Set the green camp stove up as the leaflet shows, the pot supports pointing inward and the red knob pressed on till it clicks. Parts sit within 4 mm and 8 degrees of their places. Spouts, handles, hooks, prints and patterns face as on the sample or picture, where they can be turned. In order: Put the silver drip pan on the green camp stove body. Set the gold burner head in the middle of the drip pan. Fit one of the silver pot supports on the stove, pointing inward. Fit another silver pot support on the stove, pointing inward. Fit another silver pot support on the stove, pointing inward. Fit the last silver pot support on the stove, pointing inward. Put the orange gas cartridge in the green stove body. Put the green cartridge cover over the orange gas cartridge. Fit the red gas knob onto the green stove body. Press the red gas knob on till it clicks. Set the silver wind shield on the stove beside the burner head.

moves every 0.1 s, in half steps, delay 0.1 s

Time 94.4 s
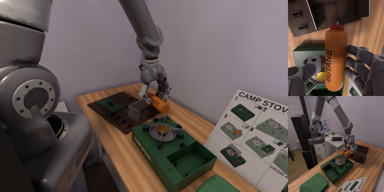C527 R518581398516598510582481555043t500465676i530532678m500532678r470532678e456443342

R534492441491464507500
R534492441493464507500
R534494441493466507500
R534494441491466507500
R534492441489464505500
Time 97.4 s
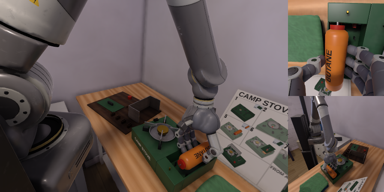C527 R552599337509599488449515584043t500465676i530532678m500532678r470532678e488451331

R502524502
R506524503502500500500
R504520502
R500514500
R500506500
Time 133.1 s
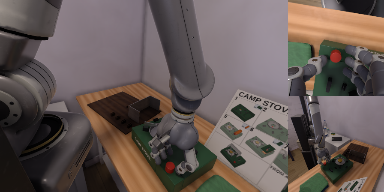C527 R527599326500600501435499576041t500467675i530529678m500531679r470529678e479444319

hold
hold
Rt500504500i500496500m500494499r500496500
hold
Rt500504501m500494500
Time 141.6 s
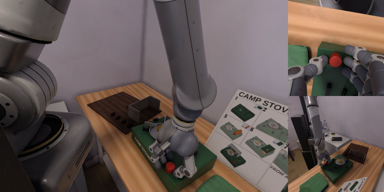C527 R527604326496600504435495576036t500469676i530527678m500529678r470527678e484447318

Ri500502500r500502500
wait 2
R500486500
R500470502
R497446510
R494430523t500504500i500496500m500495500r500496500
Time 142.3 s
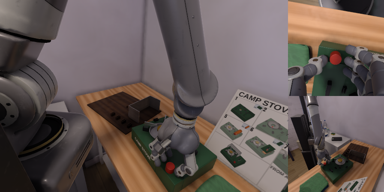C527 R527600327496600504435495576038t500468676i530530678m500530678r470530678e481445317

R486436555500498500500t500507500i500494500m500493500r500493500
R479456584t500504499i500498500m500498500r500498500
R477478602500496502500t500503500i500498500m500497500r500498500
R475494608t500505500i500495500m500495500r500495500
R473502606t500504500i500495500r500495500
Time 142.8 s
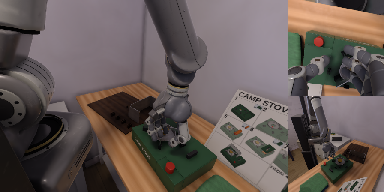C527 R523586344497600504433495574029t500473675i530526678m500526678r470526678e467440320

R473502606502496500500t500504500i500495500m500495500r500495500
R473502606t500503499i500498499m500498499r500498499
R475504606502496500500t500509498i500496499m500495499r500496499
R475504606502496500500t500501500i500499500m500499500r500499500
R473502606502496500500t500504499i500497500m500497500r500497500
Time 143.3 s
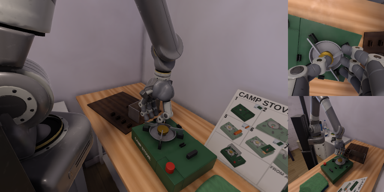C527 R515587373496600503431495572017t500479675i530520677m500519678r470520677e469442330

R473502606t500497502i500501501m500502501r500501501
R473502606502498500500t500497501
R475502606502496500500m500502500
R475502606502496500500t500499500
R475502606502496500500
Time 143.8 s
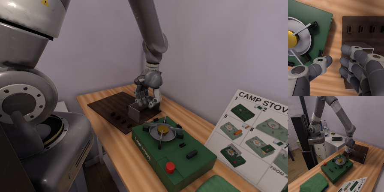C527 R508588403496600504429494570017t500479676i530519678m500519678r470519678e471448344

R473504606
R473510602502498500500
R476516594502496500500
R482528575
R489536551
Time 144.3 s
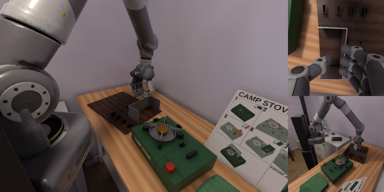C527 R500590431495600504427494568017t500478676i530519678m500519678r470520678e472457360

R495534526
R497524508
R500510500
hold
hold
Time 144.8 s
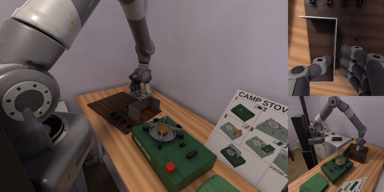C527 R498597439495600504427494568017t500478676i530520678m500519678r470520678e474463367

hold
R500510500
R500522500
R500532500
R500534500502500502500
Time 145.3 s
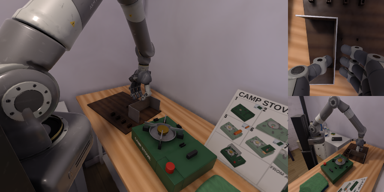C527 R499601439495600504427493568017t500478676i530520678m500519678r470520678e474464368

R500526500
R500518498
R500508500
hold
R500500500
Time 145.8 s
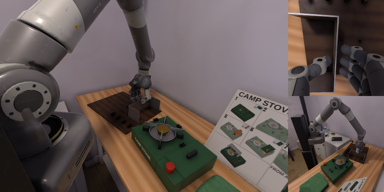C527 R499606439494600505427492568017t500478676i530520678m500519678r470520678e476467370

Rt500504500i500496500m500496500r500496500
Rt500505500i500495500m500495500r500495500
Ri500495500r500495500
Rt500505500i500495500m500495500r500494500
Rt500505500i500495500m500495500r500495500
Ri500495500m500495500r500494500
